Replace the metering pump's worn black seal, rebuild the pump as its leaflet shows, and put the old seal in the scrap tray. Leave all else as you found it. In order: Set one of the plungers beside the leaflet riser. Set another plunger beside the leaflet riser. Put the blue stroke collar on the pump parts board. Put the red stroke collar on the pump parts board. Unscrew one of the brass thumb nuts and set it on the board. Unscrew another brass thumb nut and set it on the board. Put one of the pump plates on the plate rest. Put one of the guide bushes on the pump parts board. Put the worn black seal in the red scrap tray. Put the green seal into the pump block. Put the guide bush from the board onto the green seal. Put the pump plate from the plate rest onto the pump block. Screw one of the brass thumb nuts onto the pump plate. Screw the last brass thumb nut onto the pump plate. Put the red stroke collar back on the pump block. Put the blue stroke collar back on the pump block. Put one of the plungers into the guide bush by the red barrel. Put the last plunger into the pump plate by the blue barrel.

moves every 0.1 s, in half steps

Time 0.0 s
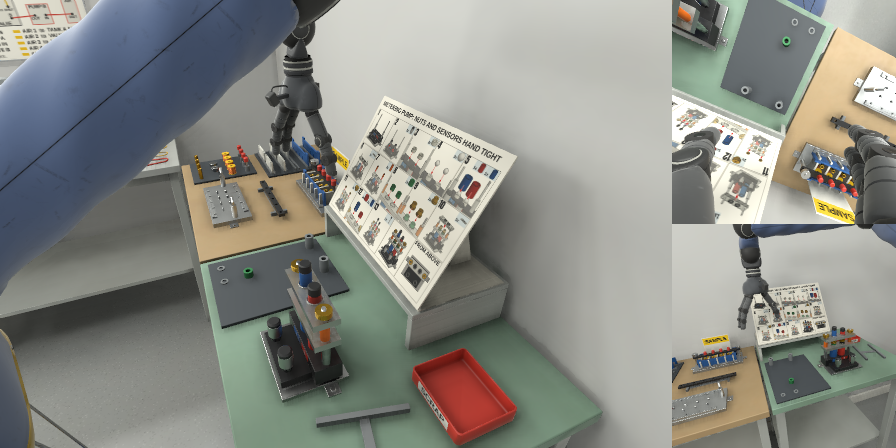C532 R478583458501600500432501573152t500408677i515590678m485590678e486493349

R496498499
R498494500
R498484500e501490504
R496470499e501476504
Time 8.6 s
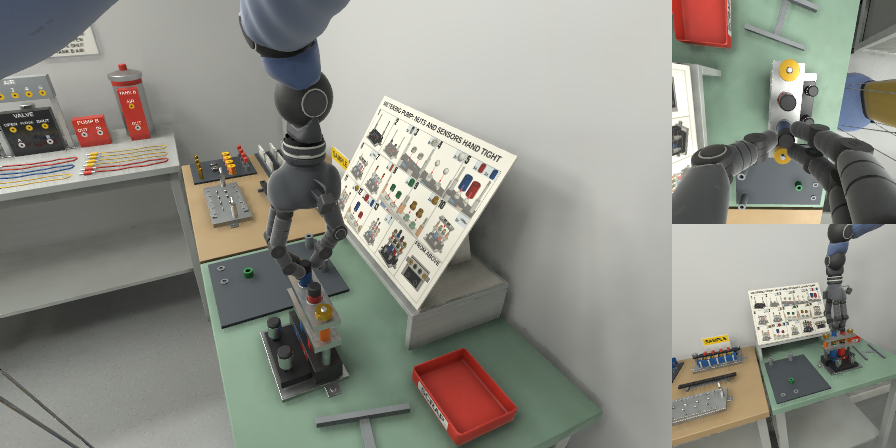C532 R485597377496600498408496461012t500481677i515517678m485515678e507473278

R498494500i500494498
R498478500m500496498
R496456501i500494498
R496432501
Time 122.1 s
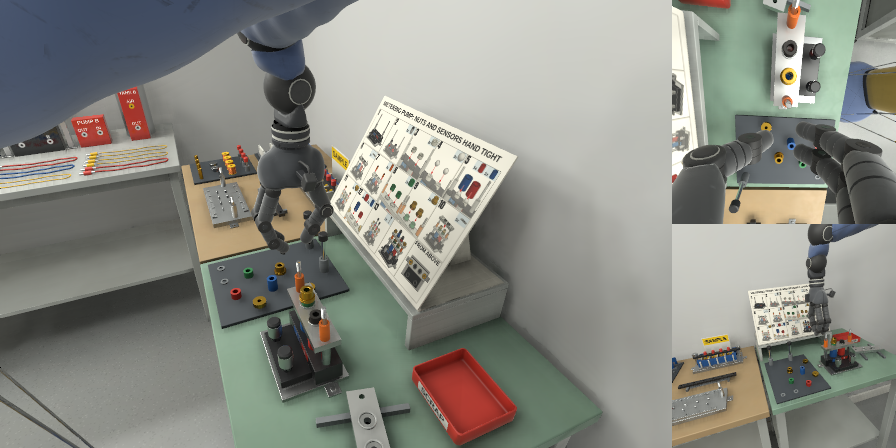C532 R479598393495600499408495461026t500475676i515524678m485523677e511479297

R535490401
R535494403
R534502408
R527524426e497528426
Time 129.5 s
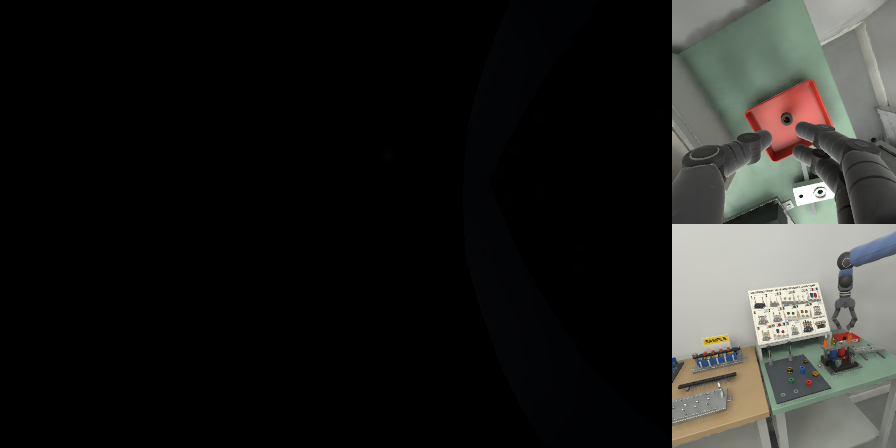C532 R547618351499600496487496401026t500474677i515523678m485522677e512501256

R465396526498510502500e494460513
R453406537498514502500e495458519
R439420546500516502500e491438531
R426434554500520502500e493444539
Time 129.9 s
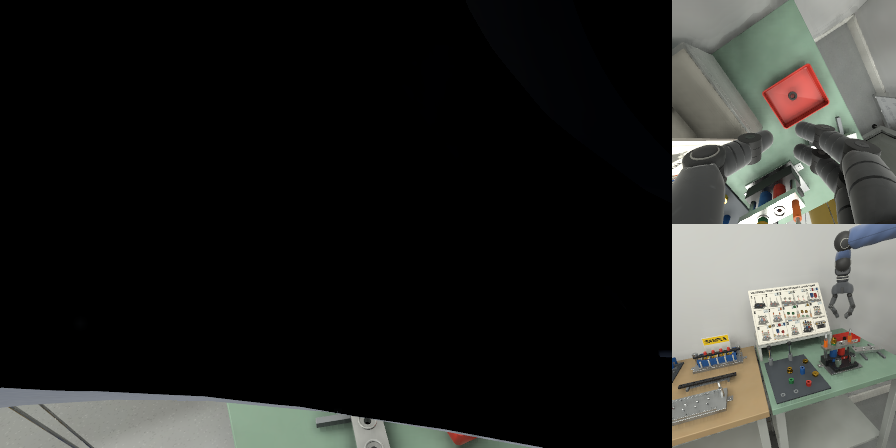C532 R537598358499600496477496403026t500475676i515523678m485523678e510490259

R419452559498524500500e498460544
R414470562498524502500e495452554
R410486566500524502500e496458558
R409496568502526502500e503480555
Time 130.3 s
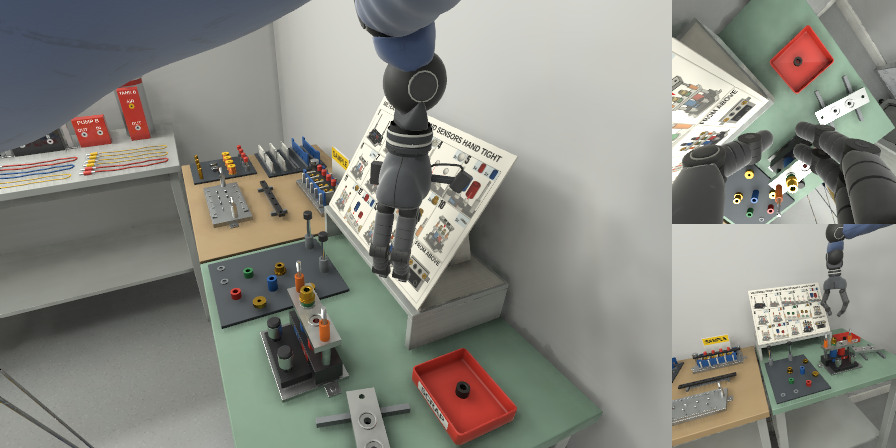C532 R519591372499600495459495409026t500475676i515523678m485523678e509479271

R410508566502526502500e508496558
R410514564500526502500e511506563
R410516566502526502500e509506566
R410516566502526502500e506504570
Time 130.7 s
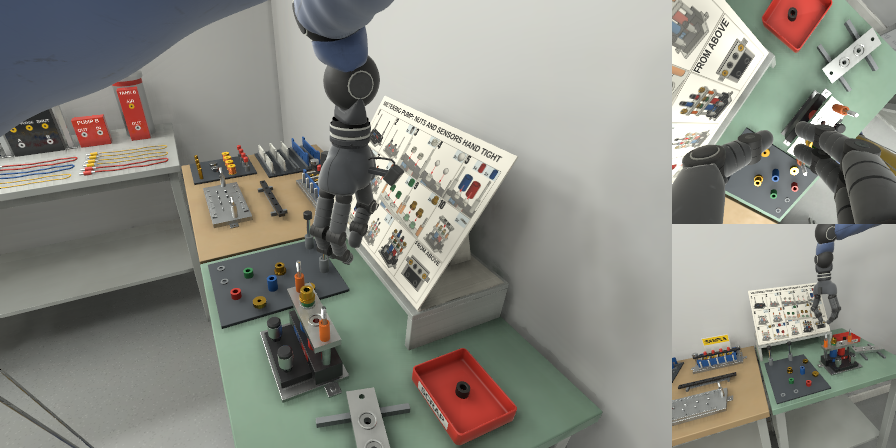C532 R500595386498600496442496419026t500475676i515523678m485523678e510477286

R408516565502526502500e505506574
R410516566502526502500
R410516566500526502500
R410516564500526500500e498510585
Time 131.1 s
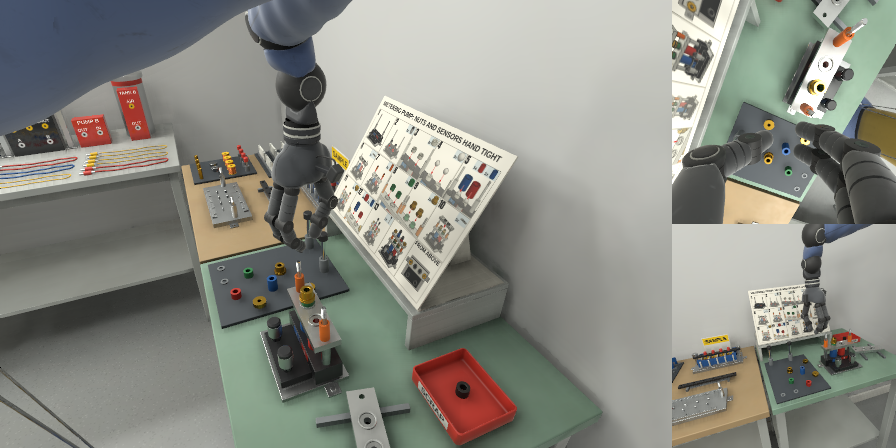C532 R480599401497600496427495432026t500475676i515523678m485523678e510478304

R410518566502526500500e494510584
R410518566502524502500e494514584
R412524562500524502500e493522588
R416532561500524502500e491530588
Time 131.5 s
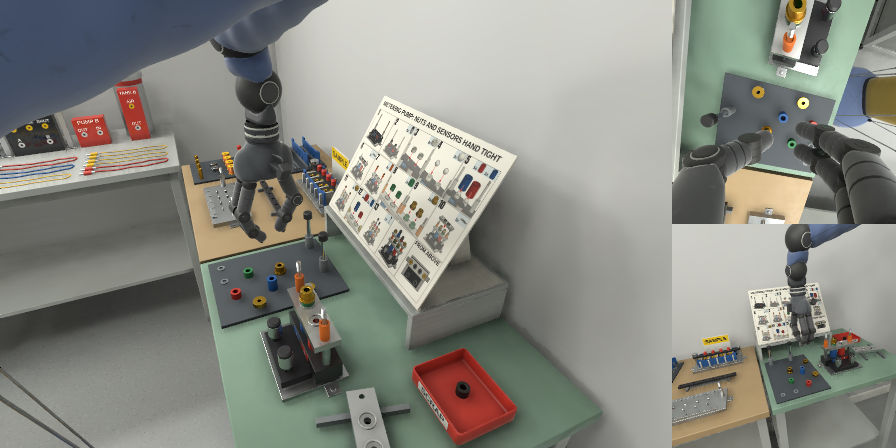C532 R461603415496600497415495448026t500475676i515523678m485523678e508479326

R424552554502522502500e492542584
R438572544502518500500
R458586529502512500500
R475588518502506500500
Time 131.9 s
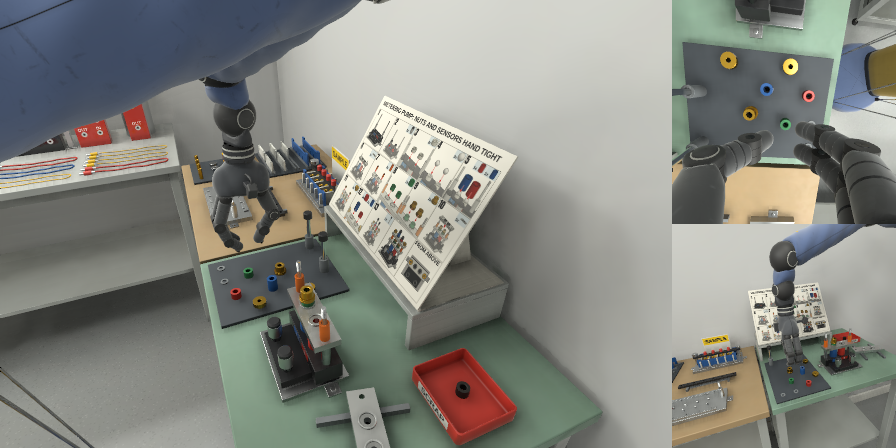C532 R448619425496600497409495460026t500475676i515523678m485523678e506490344

R487572506502502500500e513572520
R494550499
R498524498
R498504500
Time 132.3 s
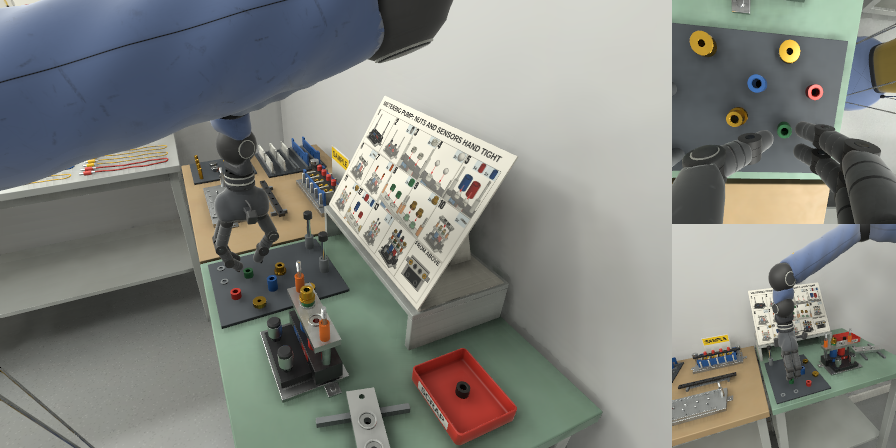C532 R446631425495600497408495461026t500475676i515523678m485523678e508501347

hold
hold
R498512502
R498526502t500504500i500495500m500495500
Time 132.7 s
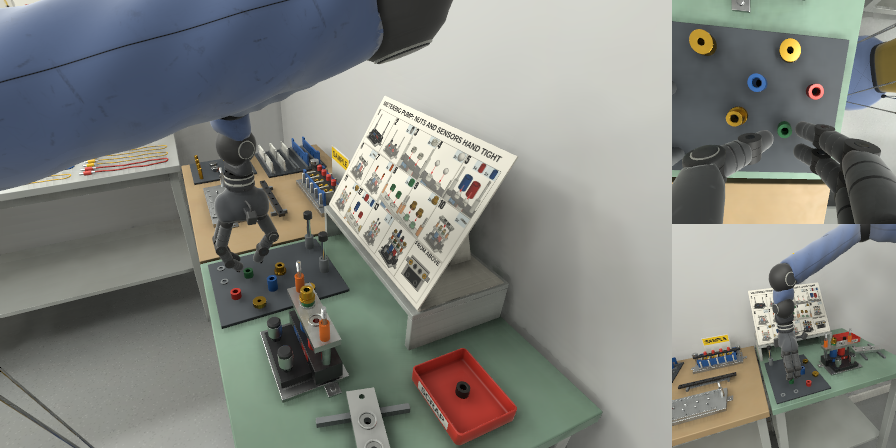C532 R446632426495600498408495461026t500475676i515523678m485523678e508501348

R498532502m500494500
R498528500t500505500i500495500m500494500
R496514499t500505500i500494500m500494500
Rt500504500i500495500m500494500
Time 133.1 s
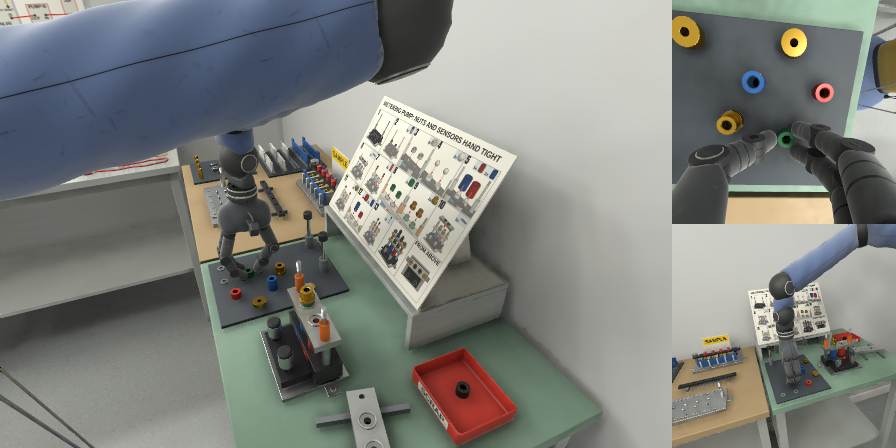C532 R446638426495600498408495461014t500480676i515517678m485517679e508506349

Rt500505500i500494500m500494500
Rt500502499i500498499m500498499
Rt500505498i500496498m500496498
Rt500509496i500493497m500494497
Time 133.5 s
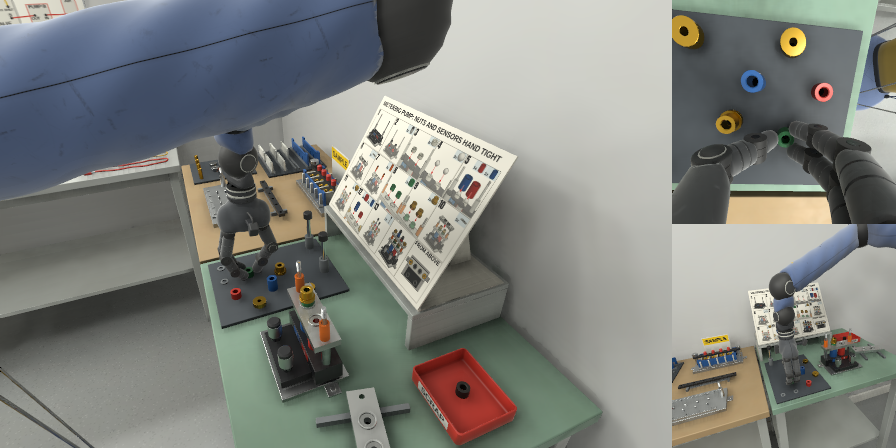C532 R446638426495600498408495460011t500481677i515515678m485514679e508506349

R498496500t500510496m500493497
R498478500t500510496i500492497m500493497
R498456500i500491497
R501430494e500456476
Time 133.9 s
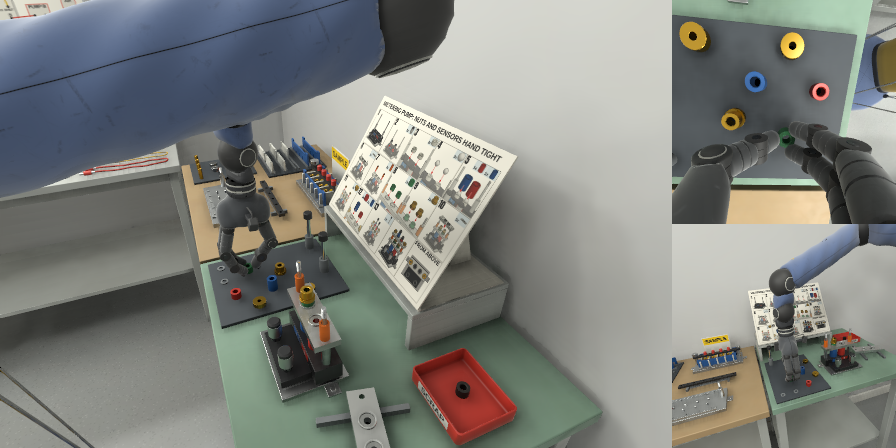C532 R446633426495600498408495460008t500483676i515515678m485512677e508503347

R507412485m500496499e501442462
R519408473e506444442
R530414458e509448426
R540426444e513458413
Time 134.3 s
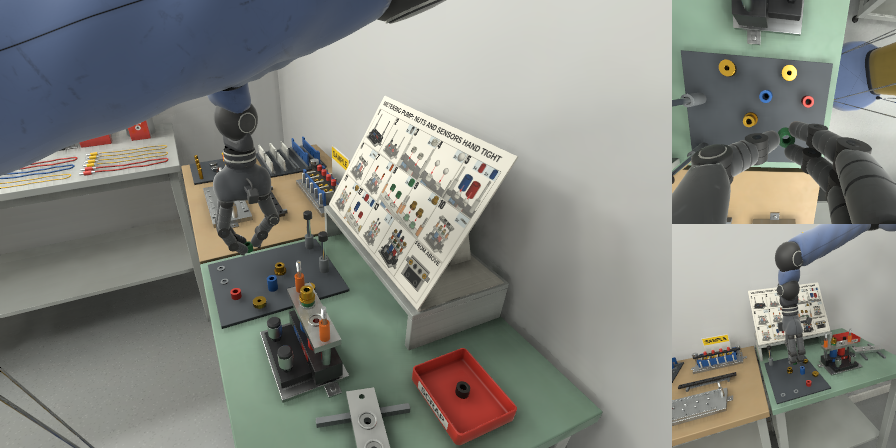C532 R451614420496600499408495461008t500483676i515515678m485512677e509490335

R546438435e517472403
R551450428e516480397
R554458424e512482395
R554462422e511490390
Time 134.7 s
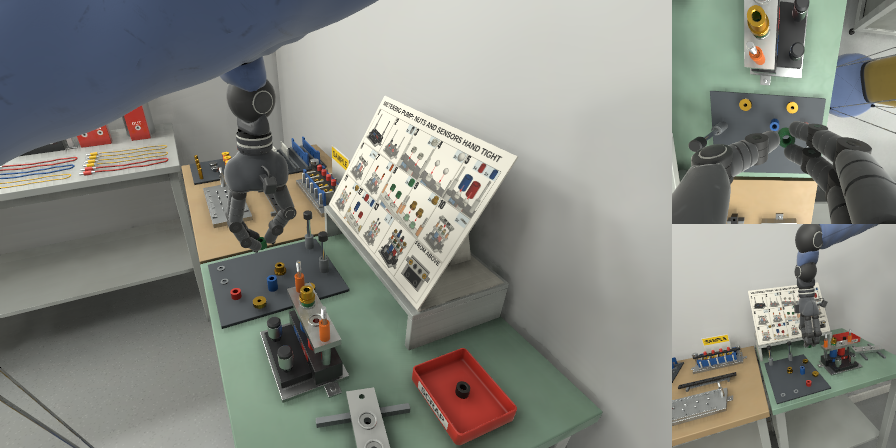C532 R462603404495600499408495461008t500483676i515515678m485511677e512484312

R554462422e507494392
R556462420e503496391
R556464422e498500394
R556470420i500490496m500498499e496506394
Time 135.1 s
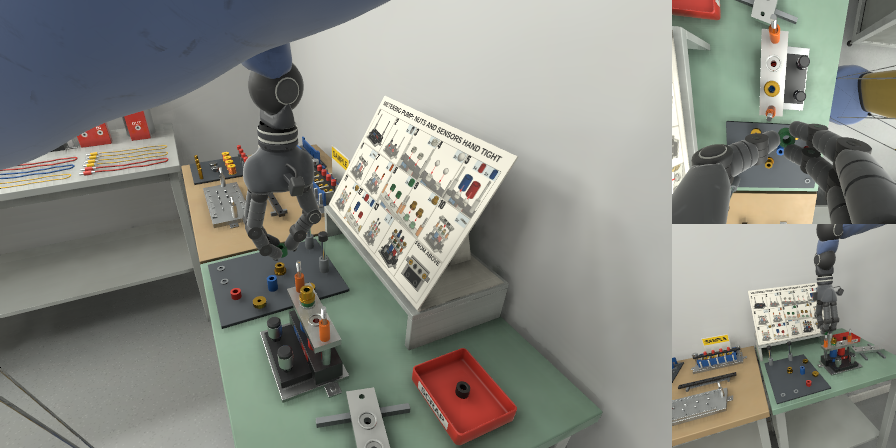C532 R475595386495600499408495461007t500484676i515516679m485511677e512483288

R554480420e491506399
R549504427e488500417
R541532440e492508440
R527560460e504530466
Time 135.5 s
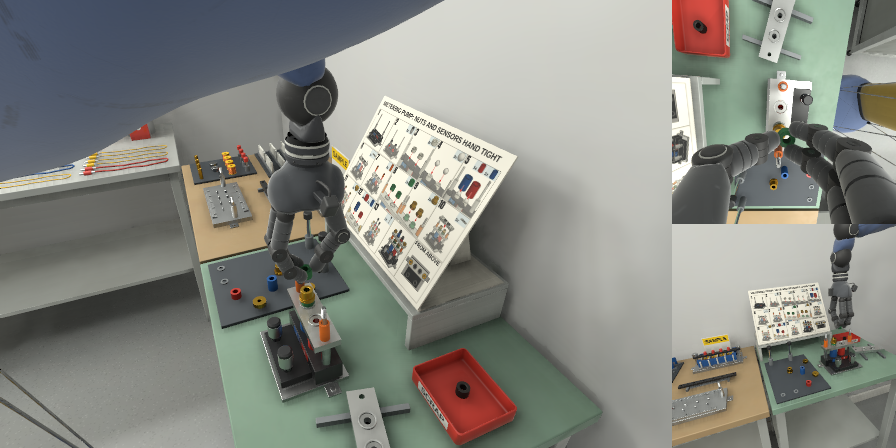C532 R487596370495600498408495461007t500484676i515515678m485511677e510484269

R516576476e513544486
R506566491e513538498
R498544498e510528502
R496520499e504514499
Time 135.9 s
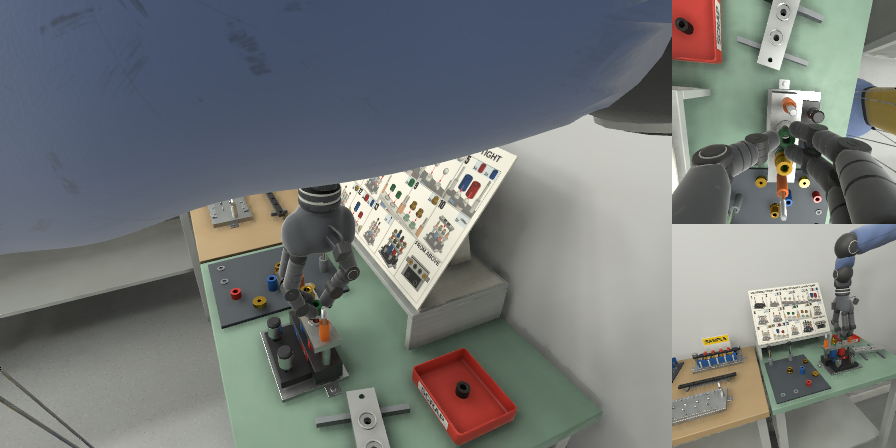C532 R489611367495600497408494461008t500484676i515515678m485511677e513491269

hold
R496496499
hold
hold
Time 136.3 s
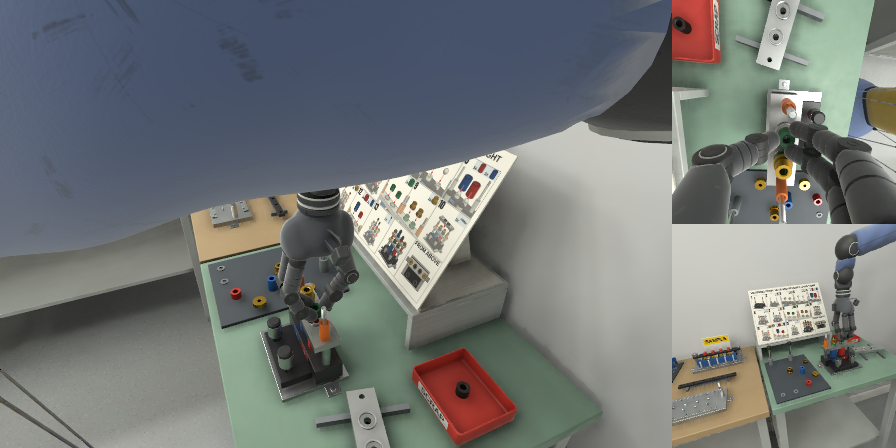C532 R489611367495600498408495461008t500484676i515515678m485511677e513491268

R496506501
R496514501
R496514501
R496512499
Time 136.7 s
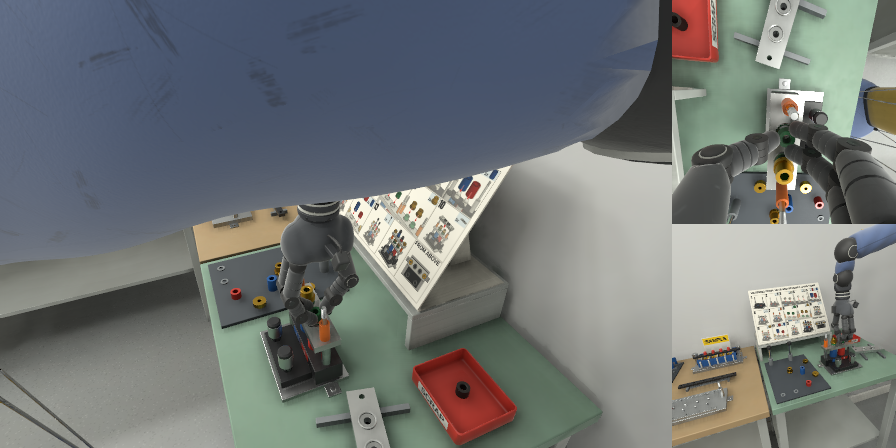C532 R489614367495600498408495461008t500484676i515515678m485512677e513492269

hold
Rt500508497m500499500
hold
R498498502
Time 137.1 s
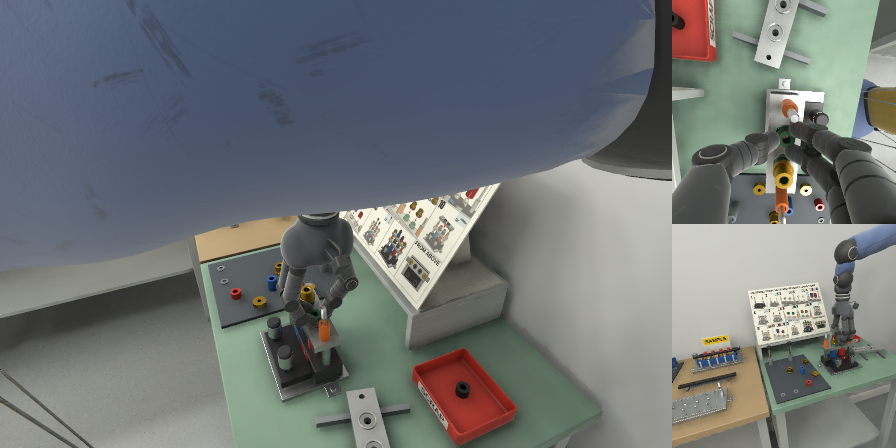C532 R489615367495600498408495461008t500484676i515515678m485512677e513493269

Rt500506498i500492497
Rt500502499i500497499m500499500
Rt500499500i500501500m500501500
Rt500498500i500502500m500502500
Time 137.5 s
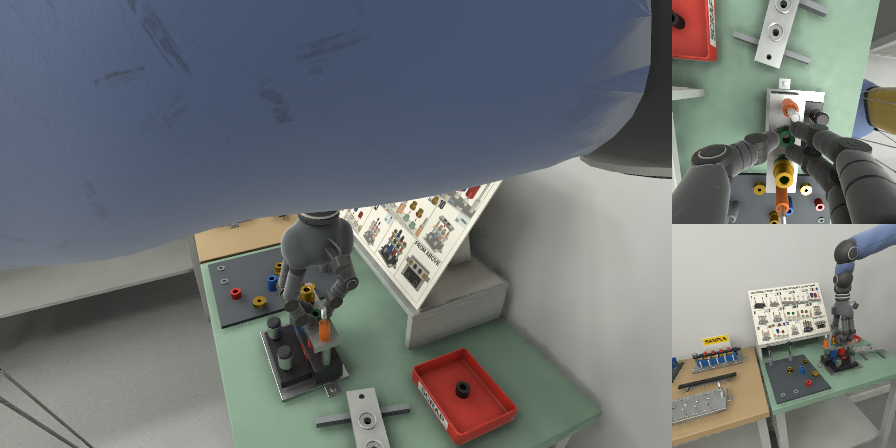C532 R489615367495600498408495461009t500482676i515516679m485512677e513493270

Rt500497500i500503500m500504500
Rt500497500i500503500m500505500
Rt500497500i500503500
Rt500499500i500503500m500504501
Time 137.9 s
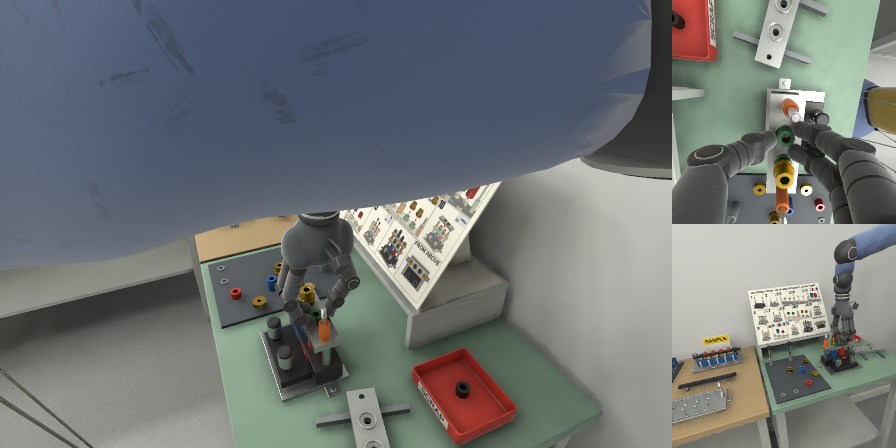C532 R489615367495600498408495461017t500479676i515520679m485516677e513493270

Ri500501500m500504501
hold
Ri500500499
Rt500499500m500502500
hold
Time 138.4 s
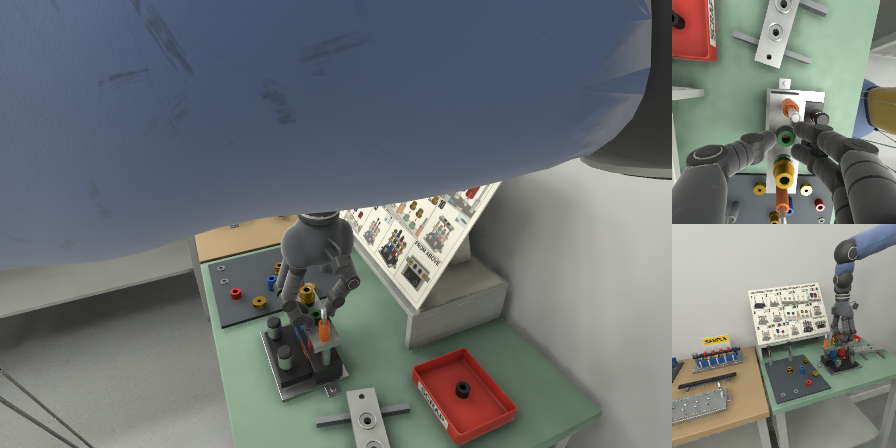C532 R489615367495600498408495461020t500478676i515521678m485520678e513493270

R496494499t500497500i500503500m500504500
R496478499m500503500
R498456502
R494430509e490470490
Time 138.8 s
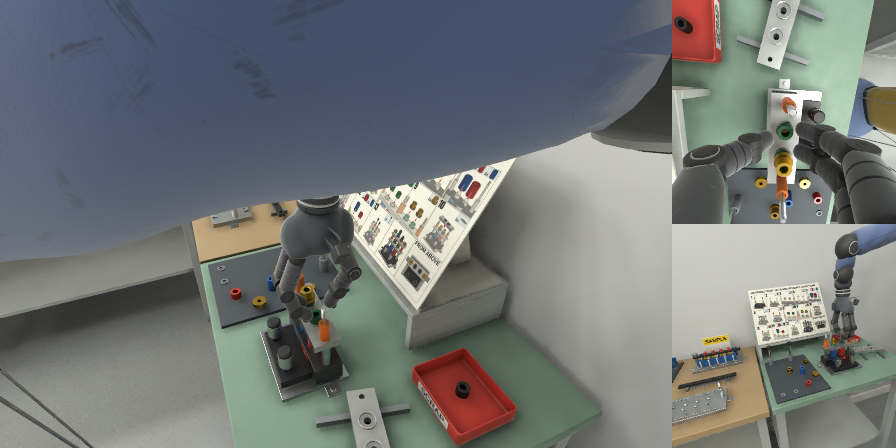C532 R489609368495600498408495461025t500476676i515524678m485523678e513491268

R489416518e488460500
R482422535e490456523
R476440557e495462550
R469472576e501472577
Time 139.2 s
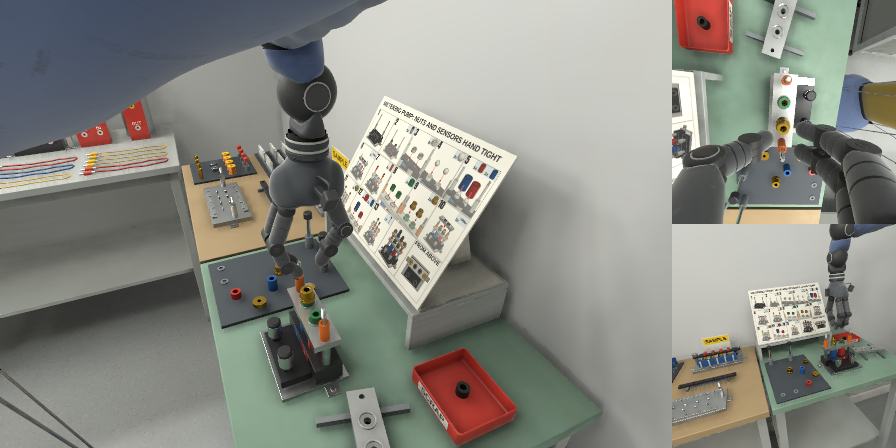C532 R485594377496600498408495461026t500476676i515524678m485523678e510481274

R462502589e506486596
R462524591e509502601
R463538587e507512599
R461542587e505518598
